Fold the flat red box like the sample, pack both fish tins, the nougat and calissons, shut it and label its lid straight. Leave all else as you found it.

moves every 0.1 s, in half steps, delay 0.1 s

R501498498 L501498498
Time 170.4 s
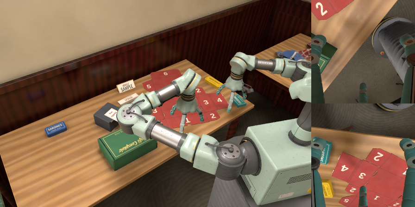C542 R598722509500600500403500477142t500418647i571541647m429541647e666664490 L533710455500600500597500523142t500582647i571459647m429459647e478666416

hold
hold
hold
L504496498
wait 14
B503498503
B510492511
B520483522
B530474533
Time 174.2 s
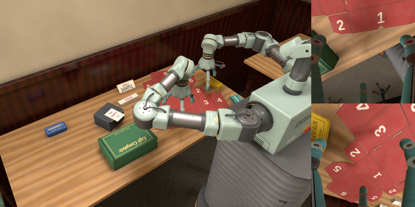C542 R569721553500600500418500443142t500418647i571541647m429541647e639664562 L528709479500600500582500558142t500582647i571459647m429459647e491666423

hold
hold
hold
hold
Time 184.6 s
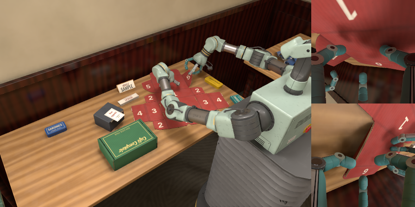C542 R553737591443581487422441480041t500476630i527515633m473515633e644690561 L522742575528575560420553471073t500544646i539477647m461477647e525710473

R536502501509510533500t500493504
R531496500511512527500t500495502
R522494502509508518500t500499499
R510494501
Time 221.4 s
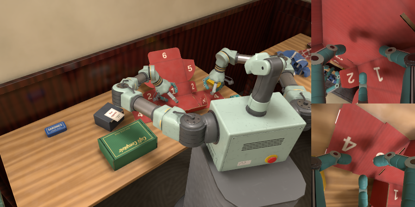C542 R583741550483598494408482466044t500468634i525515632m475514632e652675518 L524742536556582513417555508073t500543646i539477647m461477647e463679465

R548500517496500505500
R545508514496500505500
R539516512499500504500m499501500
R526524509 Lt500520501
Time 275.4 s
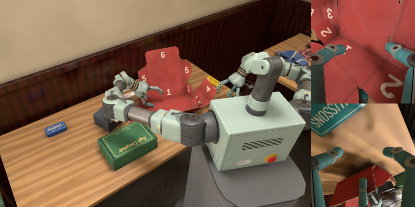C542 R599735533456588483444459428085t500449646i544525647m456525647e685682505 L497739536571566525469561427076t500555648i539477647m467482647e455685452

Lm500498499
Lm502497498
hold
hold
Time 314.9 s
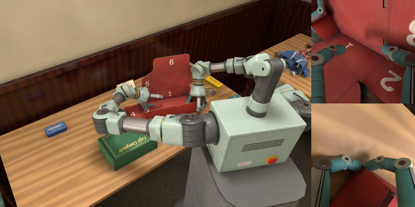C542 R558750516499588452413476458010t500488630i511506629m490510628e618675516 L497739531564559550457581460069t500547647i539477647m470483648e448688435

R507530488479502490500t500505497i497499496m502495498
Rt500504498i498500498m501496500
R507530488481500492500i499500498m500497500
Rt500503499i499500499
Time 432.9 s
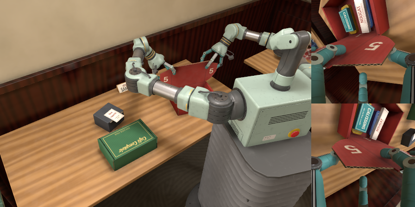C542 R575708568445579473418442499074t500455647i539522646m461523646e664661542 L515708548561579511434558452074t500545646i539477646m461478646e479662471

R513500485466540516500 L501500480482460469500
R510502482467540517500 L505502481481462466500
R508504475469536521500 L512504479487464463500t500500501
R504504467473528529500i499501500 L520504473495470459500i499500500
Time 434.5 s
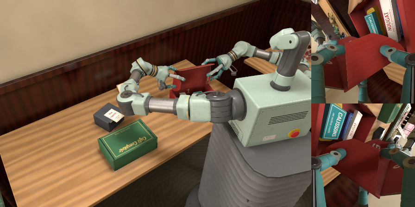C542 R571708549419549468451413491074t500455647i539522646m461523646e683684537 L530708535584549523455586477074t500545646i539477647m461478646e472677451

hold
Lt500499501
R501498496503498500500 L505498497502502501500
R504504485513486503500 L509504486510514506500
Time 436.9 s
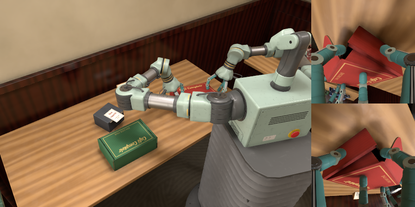C542 R583726534466593483435464433073t500455647i540522646m463522647e674666542 L529726516537593506408536515073t500545647i539477647m462478647e471669451

R500436534m500499500 L483436530
R506442539m499500500 L474440531500500500500m499499500
R517448545m498501500 L464448527m498499500
R538460545m498502500 L447460516m498498501
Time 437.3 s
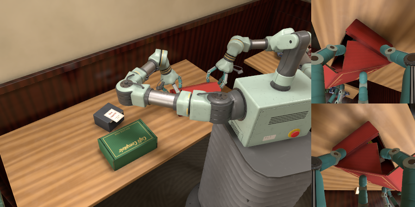C542 R583716540467593483435464433072t500455647i539523646m463521647e673659542 L525716521537593506408535515072t500545647i539477647m463479646e472665454

R556472545 L431472505
R569480542 L420480496m499499500
R570484541 L421482491
R552488528 L445486493
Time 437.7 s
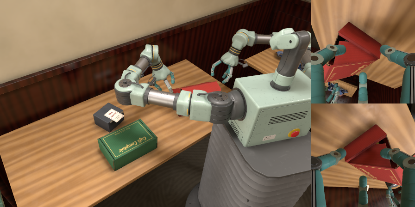C542 R592712548466593483435464433074t500455647i539523646m462522647e679656541 L513712522537593506408536515074t500545647i539477647m461477647e471662452

hold
hold
hold
L501498498
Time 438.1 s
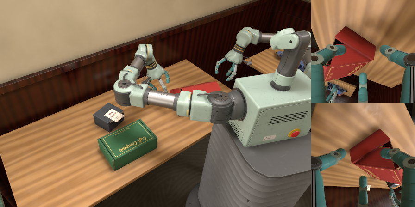C542 R597711551467593483435464433074t500455647i539523646m462522647e684655540 L508711521537593506408536515074t500545647i539477647m461477646e470661449

hold
R502502494500504500500 L511484499497500503500t500508500i507496500m493496500
R499510489497510500500 L526462501495502506500t500515500i513493500m487493500
R497518482494518500500 L549438504491504511500
R495524478492524501500 L574424508484506516500
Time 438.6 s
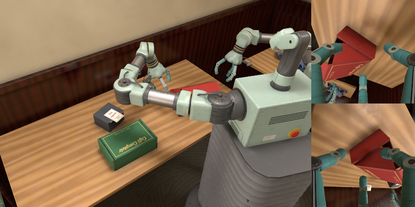C542 R596712550466593483433464435074t500455647i539523646m462522647e684656540 L510708521535594505407534515094t500555647i547473647m453473647e470660450

R495528475492528501500 L599430513480506520500
R492528472492528501500 L622452516479508522500
R492528472492528501500 L634478521479508522500
R492528472492528501500 L635498522479508522500
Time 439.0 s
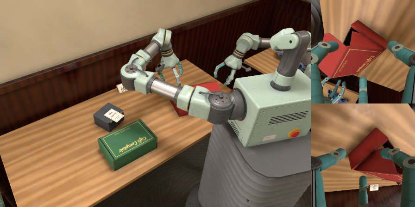C542 R595717546464592484424461448074t500455647i539523646m462522647e685660540 L526698524525597493405525515103t500559647i552471647m449470646e476653465

R493526474492526501500 L628508521480506520500
R494524476492524501500 L617514520485506518500
R495520478493520499500 L601512517487504515500
R494518479494518500500 L585510511490504512500
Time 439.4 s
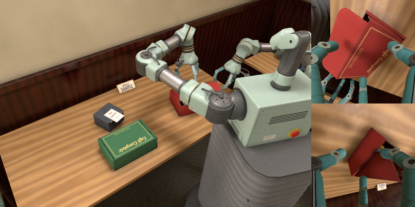C542 R594722542461591485417459463074t500455647i539523646m462522647e686664539 L546700528513597482403516517103t500559647i552471647m449470646e490650485

R496514483496514499500 L560506506492502509500
R496508489497510500500 L534502503496502505500
hold
hold
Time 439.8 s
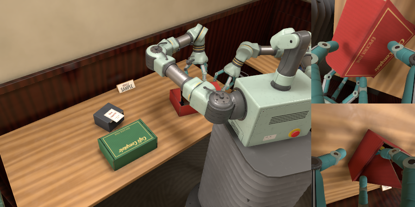C542 R593724540460591486414458470074t500455647i539523646m462522647e686667539 L556701529507597477402511518103t500559647i552471647m449470646e500649495

hold
hold
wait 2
L498498499
L497498497
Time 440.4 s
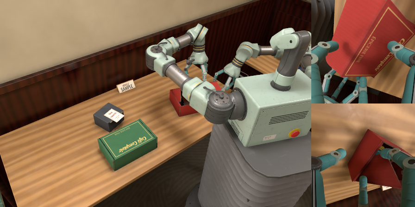C542 R593724540460591486414458471074t500455647i539523646m462522647e686667539 L556701529507597477402512518103t500559647i552471647m449470646e500649495

hold
hold
hold
hold
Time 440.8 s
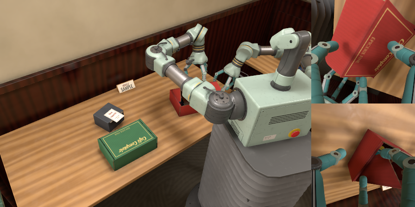C542 R593724540460591486414458471074t500455647i539523646m462522647e686667539 L555701529508597477402512518103t500559647i552471647m449470646e500649495

R491512495 L503506490503500500500
R480528493 L504516483504500501500
R478538492 L506526477506500502500
R484536494 L506528477
R494532498 L506528477
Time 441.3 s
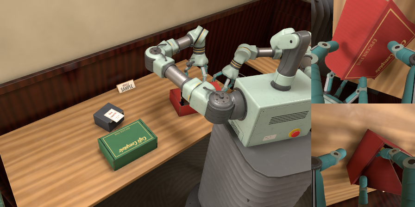C542 R590728539460591486414458470074t500455647i539523646m462522647e683670540 L556704527507598479402511518103t500559647i552471647m449470646e499651494

R500526497e496514499 L506528477504500501500
R501520496e494506500 L506526477515502504500
Rm498499500e494506500 L506524477526502509500
Ri500498501 L505518481538500511500
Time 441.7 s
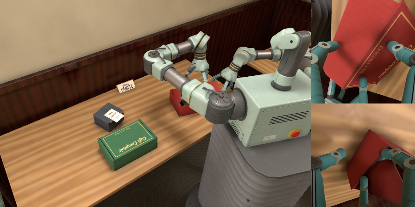C542 R590731539459590487415457470075t500455647i539524646m462524646e683672539 L557709524506598482402509519103t500559647i552470647m448471646e497655493

Ri500497502m499497501 L503516487544500513500
L501516496545500514500m500499500
Ri500496502m498496501 L499520504545500514500
Rm498496501 L494524516534500510500
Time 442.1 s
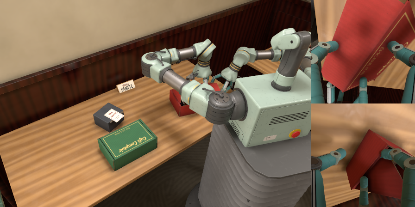C542 R590731539458590486415456470075t500455647i539524646m462524646e683672539 L558712522498600506402497520103t500559647i552470646m448470646e495656491

Ri501496501 L490526528520500507500
Ri501495501m498495501 L485526540504500501500
Ri501495502 L483524546491500498500
L483522548482500493500i496501501
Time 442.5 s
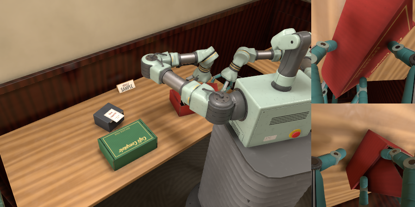C542 R589731539458590486415456470074t500455647i539524646m462524646e683672539 L556716526493598520402489519105t500559647i555469646m448470646e495658491

Ri501495502 L484520547478500492500e509506511
Rm498496501 L489522532488500495500i493503501
L495524512502500501500i492504501
Ri501494501 L503526487516500506500i491505501
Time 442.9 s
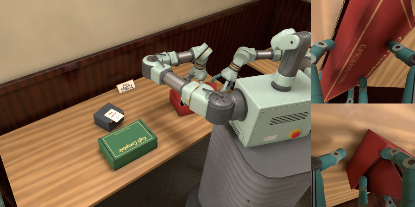C542 R589731540458590485415456471074t500455647i539524647m461522646e683672539 L554720533497600509402495519107t500559647i557467646m448470646e496660492

L509526471522500508500i490505501
L508522472t500499500i493503501m505502501
Rm499499501 L505514481509500502500t500494500i491505501m511504501
Lt500489500i487507501m517506500
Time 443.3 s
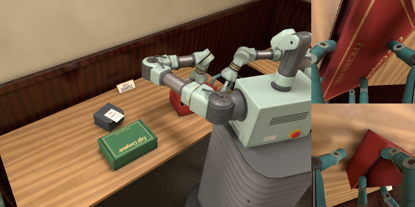C542 R589731540458590486415456471074t500455647i539524647m460521647e683672539 L555724532493598520402489519108t500562647i554469646m445472646e495662491

Ri500493501 L501504490
Rm499500501 Lt500489500
Rm500501501 Lt500492500i491505500m511502500
Lt500495500i495503499m508500500
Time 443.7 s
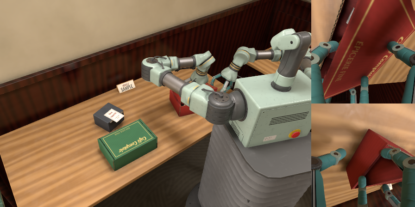C542 R589731540458590486415456471075t500455647i539524647m460520647e683672539 L555724531493597522402489519099t500558647i551471648m450475646e495662491

Ri500492501 Lt500497500i497501499m506499500
Rm500502501 L502504486488500498500t500498501i498501500m505499501
L505504475477500494500t500501500i500499500m500496501
L508502465468500491500t500505500i502499500m496494501
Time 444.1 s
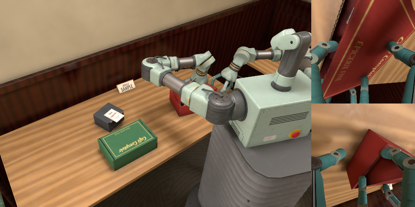C542 R590731540458590486415456471075t500455647i540524647m460521647e683672539 L555724531493597521402489519100t500558647i552470647m450476646e495662491

Ri499491500m501502501 L509504461469500490500t500506500i502499500m495494500
Rm501503501 L511506459475500492500t500505500m497494500
L511510459480500493500t500503500m500495500
L511512462485500496500m502495500
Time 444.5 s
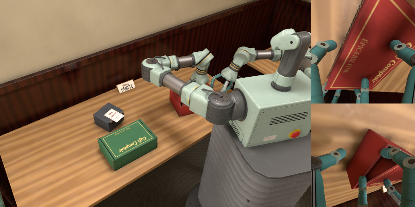C542 R590731540458590486415456471074t500455647i540522647m461521647e683672539 L556725526498600507402497520113t500565647i555468647m441471646e495663491

L509516468490500497500m504495500
Ri498495501 L506518474491502498500t500499500m505496501
L505520478m505497501
Ri498498501m501502501 L503518481t500498500m505499501
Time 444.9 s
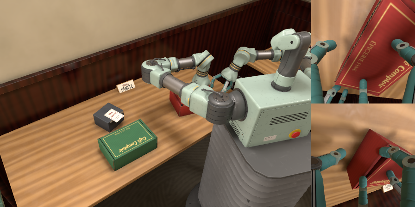C542 R590731540458590486415456471074t500455647i540519646m460522647e684672539 L558727521500600501402500520116t500566646i555468647m442466646e495665490

Lt500496500i497502500m506503501
Ri498499501 L501506490497500500500t500493501i492505501m510507502
Ri497500501 Lt500490501i488507501m513509502
Ri497501501 Li492504500
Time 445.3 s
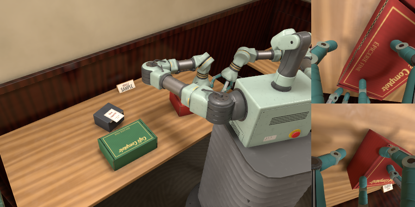C542 R590731540458590486415456471074t500455647i540519646m460523647e684672539 L559729519501600500402501520110t500563647i552470647m443466646e495667490

Rm502502500 Lt500498500i499501500m507505500
Ri497501501 L497500495t500503500i505497500m502501500
R495512493i497501501m503501500 L494484492t500505500i506496500m499500500
R495508493i497502501 L486466491t500504500i505497500m498499500
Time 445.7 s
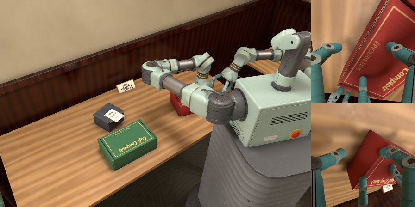C542 R590731540458590486415456471075t500455647i539520646m460524647e684672539 L559729519501600500402501520098t500557647i547473648m449471647e495667490

R494504492 L467448483500504506500t500505499i507496499m495497499
R494500492i497502501m503500501 L447442476504506508500i505497499
Ri498502501m503499501 L451458477504506508500
L469478484
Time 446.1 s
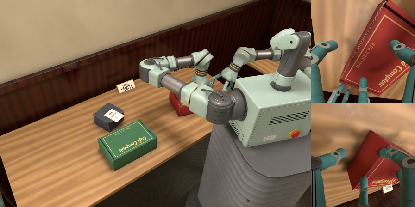C542 R590731540459590486415457471074t500455647i538521647m461524647e683672539 L555722517498600500402499522110t500563647i554469647m445468647e492662488

Rm502499500
Ri499503500m502498500
hold
R501498498500500500500i500503500
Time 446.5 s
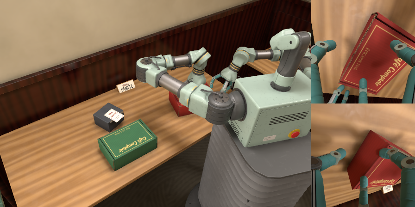C542 R589731539460590486415457471073t500455647i538521647m462524647e683671540 L551720515496600500403496523112t500564646i555468647m444468646e490659485

hold
Ri500503499m501497500
hold
Ri501501500
Ri501499500m500499500
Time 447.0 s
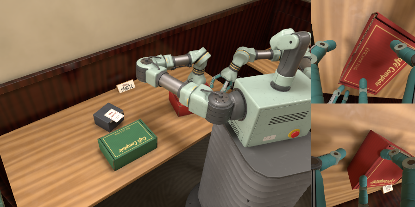C542 R589731539459590486415457471073t500455647i538524647m462522647e683671539 L551720515496600500403496523112t500564646i555468647m444468646e490659485

Ri501498500m499499499
hold
Rm499500500
Rm499501500
hold
R498498496m499501500 L504496498
R498500496 L495494496502502501500
R498496496501502498500 L460492482505506507500
R498492496 L419490466508510512500
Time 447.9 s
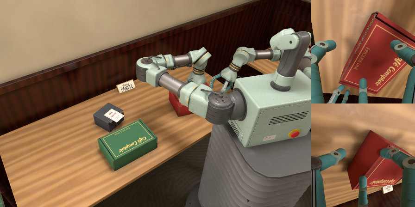C542 R589731539459590486414457471074t500455647i539522646m461522646e683671540 L550719515496600501403496523112t500564646i555468647m444468646e490659485

R498486496 L385490453510512516500
R498482496500500500500 L373490449510514519500
R500478497 L372492447512516520500
R501478498 L375492447510516522500
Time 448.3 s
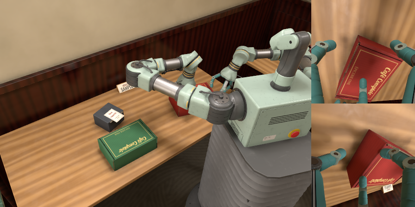C542 R589729539460591487414458471074t500455647i539522646m461522646e682670540 L532718508487599507406486530112t500564646i555468647m444468646e480655472

R503478500 L376492448509514521500
R503478500 L376492448509514521500
R501476498 L373492449507514519500
R501476498 L373492449507514519500
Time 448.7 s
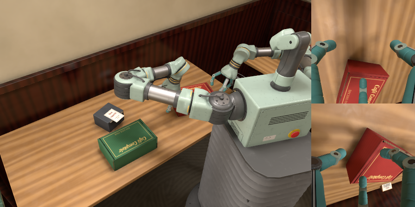C542 R589726539460591487414458471074t500455647i539522646m461522646e683669540 L510717500477596514411473537112t500564646i555468647m444468646e471654451

R503476497 L373492449507512519500
R503478497 L376492448507512519500
R504480498 L376492448507510519500
R503480500 L378492450506510518500
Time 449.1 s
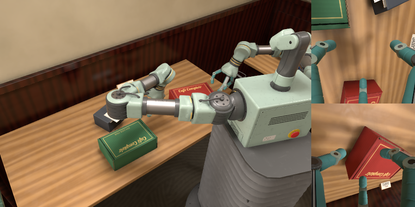C542 R589722539460591487414458471074t500455647i539522646m461522646e683667540 L488716492469593520417463542112t500564646i555468647m444468646e467657425

R503480500 L384492452506510518500
R501480498 L394494455504510517500
R501482498 L409494463504508514500e520522423
R501484498 L426494470503506513500e516522443
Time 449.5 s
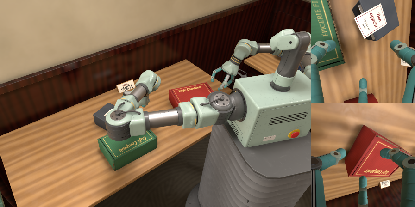C542 R589720539460591487414458471074t500455647i539522646m461522646e683665540 L469716484461589525424454545112t500564646i555468647m444468646e469661404

L456494481504504508500
L479496490
hold
hold
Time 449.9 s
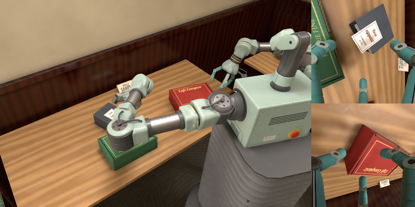C542 R589718539460591487414458471074t500455647i539522646m461522646e683664540 L461715481458587527427450547112t500564646i555468647m444468646e472664396

hold
hold
hold
L504496498
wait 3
L501498498t500491500i496503500m505503500
L501500498t500484500i490506500m511506500
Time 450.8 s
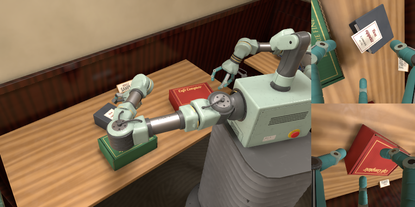C542 R589718539460591487414458471074t500455647i539522646m461522646e683664540 L461715481458587527427450546112t500564646i555468647m444468646e472664396

L498504499t500487500i490506500m511506500
L498506499500502500500t500495500i490506500m511506500
L498506499t500499500i490506500m511506500
L498506499t500498500i490506500m511506500
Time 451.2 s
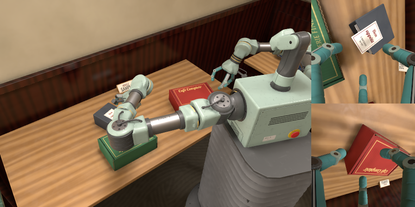C542 R589718539460591487414458471074t500455647i539522646m461522646e683664540 L460716481458587527427450547084t500550647i544475647m457475646e472664396

L498504499t500495500i491505500m504503500
L498504499t500489500i496502500m504503500
L498506499t500499500m502501500
L498508499t500496500i493504499m508505499
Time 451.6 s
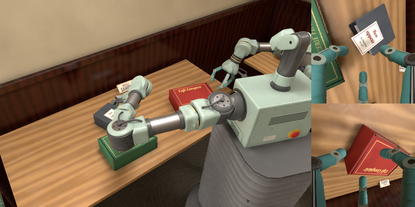C542 R589718539460591487414458471074t500455647i539522646m461522646e683664540 L460718481459587528427450547066t500542647i535480647m465480646e472664396

L496514499499502502500t500499500i499500500m500500501
L493520499t500495499i496502499m503502499
L489526501500504500500t500497500i501499500m499499500
L486532501t500498500i498502500m503502500
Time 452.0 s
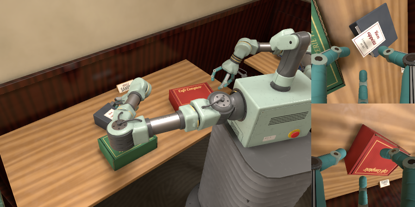C542 R589718539460591487414458471074t500455647i539522646m461522646e683664540 L458721481458587527428450548059t500540646i531482646m468482646e472664396

L485536503500504500500t500499501i502499501m499499501
L485536503t500499500
L485534506i502499500m498499500
L486528507
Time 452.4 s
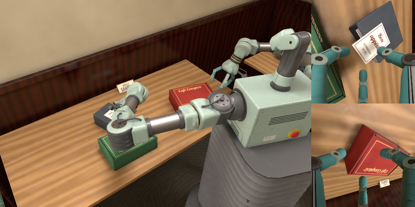C542 R589718539460591487414458471074t500455647i539522646m461522646e683664540 L456727482459587528429450549059t500538647i532481647m468481647e472664396

L489524507
L491520505
hold
hold
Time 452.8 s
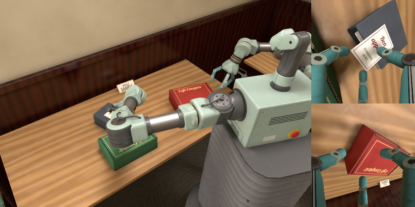C542 R589718539460591487414458471074t500455647i539522646m461522646e683664540 L453732483459587528429450550060t500538646i533481646m467481647e471664398

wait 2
Lt500495500i496502500m504502500
hold
Li496502500m504502500
Lt500496500i496502500m504502500
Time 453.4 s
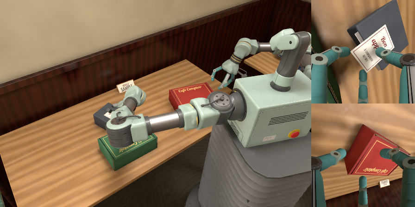C542 R589718539460591487414458471074t500455647i539522646m461522646e683664540 L453732483459587528429450549054t500534646i531482646m470482647e471664399

Lt500496500i496502500m504503500
Lt500496500i496502500m504503500
Lt500496500i496502500m504503500
Lt500496500i496502500m504502500
